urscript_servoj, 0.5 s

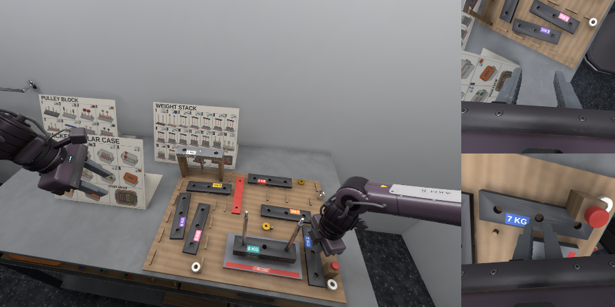R joints 83 65 -120 108 -56 -13 35, 374 -311 77, -1 0 -100, -100 -9 1, 14. L joints 127 76 -118 113 -73 18 47, 468 293 358, 21 -32 -92, -97 -15 -17, 45. Torso joints 837. Base. Camera 137 -6 761, 71 -5 -70, -7 -100 0
servoj([1.4487, 1.1266, -2.0912, 1.8790, -0.9788, -0.2296, 0.6105]) # right
rq_move(223) # right
servoj([2.2195, 1.3306, -2.0543, 1.9737, -1.2666, 0.3223, 0.8177]) # left
rq_move(152) # left
set_torso([0.837])
set_base([0.000, 0.000, 0.0000])

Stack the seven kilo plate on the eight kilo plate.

servoj([1.5008, 1.1105, -2.1694, 1.8704, -0.9356, -0.2075, 0.0677]) # right
set_base([0.000, 0.000, -0.0006])
